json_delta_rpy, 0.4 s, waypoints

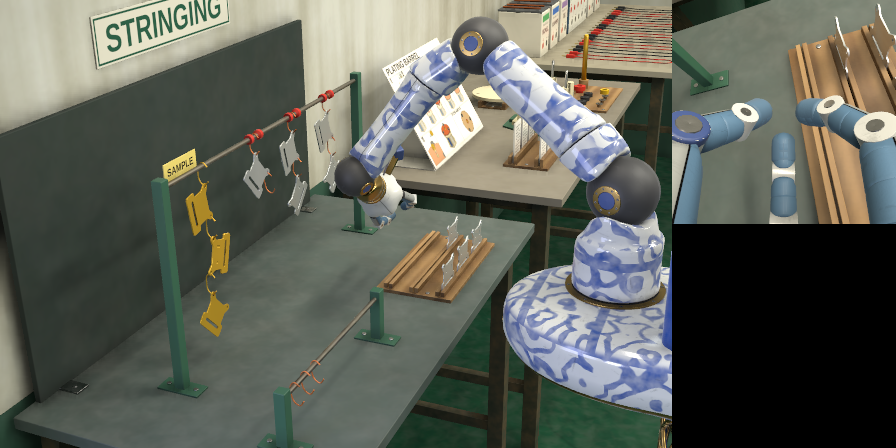R 542 -230 147, 3 -84 -55, -69 38 -61, 20, tips 0 -18 147, 16 9 146, -16 9 146. Base. Camera -138 1449 855, 40 -83 -38, -90 -42 -4

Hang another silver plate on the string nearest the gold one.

{"arm": {"position": {"x": -71.8, "y": -121.7, "z": -41.7}, "rotation": {"roll": 24.8, "pitch": -5.0, "yaw": -11.7}, "thumb": {"thumb_x": 0.0, "thumb_y": 0.1, "thumb_z": -0.2}, "index": {"index_x": -0.3, "index_y": 0.0, "index_z": -0.4}, "middle": {"middle_x": 0.0, "middle_y": -0.1, "middle_z": -0.2}}, "base": {"forward": 0.0, "left": -0.1, "turn_left": 0.0}}
